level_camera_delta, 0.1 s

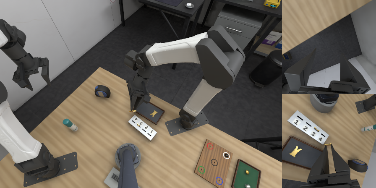R -32 554 271, -38 82 -44, -88 -46 -10, 13. L -456 523 366, 2 100 -4, -96 1 -29, 75. Camera 631, 0 85 53, 100 0 0

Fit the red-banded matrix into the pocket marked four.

R498496487489524482490 L500500500
